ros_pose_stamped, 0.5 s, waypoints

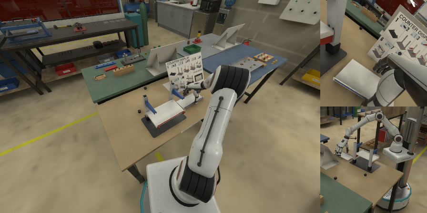R 670 -269 35, -2 0 -100, 92 38 -2, 116, tips 21 -2 177, 30 135 178, 6 135 178, -18 136 173, -40 137 151. Base. Head -11 49. Camera 18 140 756, 64 -13 -76, -20 -98 0
pose: {position: {x: 0.6702, y: -0.2694, z: 0.0350}, orientation: {x: -0.557, y: -0.831, z: 0.006, w: 0.008}}
gripper: {position: 0.1158}
thumb: {thumb_x: 0.0214, thumb_y: -0.0020, thumb_z: 0.1766}
index: {index_x: 0.0299, index_y: 0.1348, index_z: 0.1781}
middle: {middle_x: 0.0059, middle_y: 0.1353, middle_z: 0.1779}
ring: {ring_x: -0.0176, ring_y: 0.1361, ring_z: 0.1726}
little: {little_x: -0.0395, little_y: 0.1374, little_z: 0.1509}
base: {forward: 0.0000, left: 0.0000, turn_left: 0.000}
head: {pan: -0.198, tilt: 0.860}

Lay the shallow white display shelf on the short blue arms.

pose: {position: {x: 0.6700, y: -0.2699, z: 0.0182}, orientation: {x: -0.557, y: -0.831, z: 0.006, w: 0.007}}
gripper: {position: 0.1161}
thumb: {thumb_x: 0.0214, thumb_y: -0.0017, thumb_z: 0.1767}
index: {index_x: 0.0298, index_y: 0.1349, index_z: 0.1781}
middle: {middle_x: 0.0059, middle_y: 0.1355, middle_z: 0.1779}
ring: {ring_x: -0.0176, ring_y: 0.1359, ring_z: 0.1726}
little: {little_x: -0.0395, little_y: 0.1375, little_z: 0.1509}
base: {forward: 0.0000, left: 0.0001, turn_left: 0.000}
